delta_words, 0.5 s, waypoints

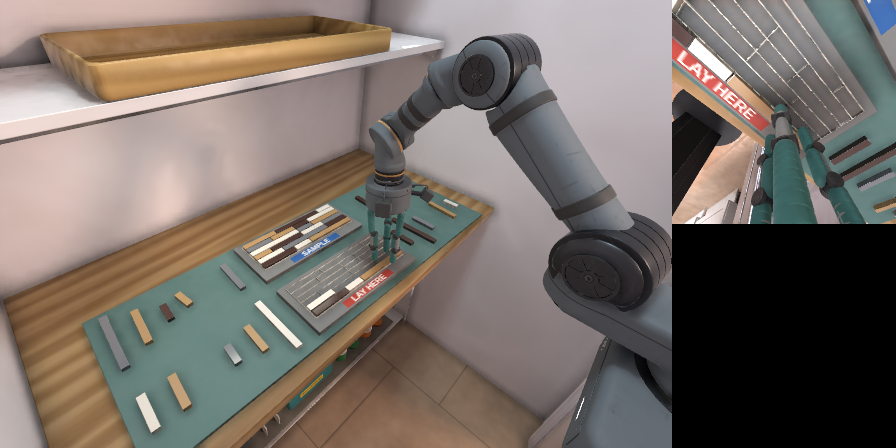R 142 557 616, 7 99 -8, -69 11 72, 35. Camera 612, 2 61 79, 100 -4 0

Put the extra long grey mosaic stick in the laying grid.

R left 36 up 12 near 23 tipnear 3 cw 12 tipright 2 open 6
